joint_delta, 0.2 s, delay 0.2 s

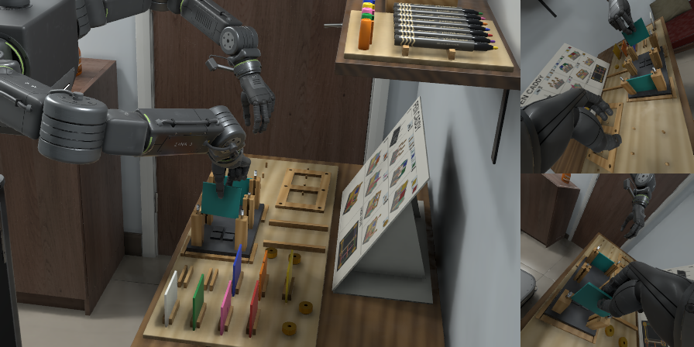R joints 94 44 -107 98 120 -46 -42, 490 -87 152, -8 3 -100, 13 99 2, 0, tips 12 31 104, 20 43 106, 5 44 104, -8 35 47, -18 34 43. L joints 100 67 -113 108 98 -40 -14, 503 235 161, 0 0 -100, -63 77 0, 32, tips 13 -17 104, 20 -61 105, 5 -62 106, -9 -34 55, -18 -32 50. Torso joints 783. Base. Camera 726 -1442 868, -11 89 -44, 99 14 4

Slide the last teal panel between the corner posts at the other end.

R502516486538452546518499t501509497i500499499m500496498r500500500l501500501 Lt500500500i500501500m500500500r500500499l500500500 B500500500
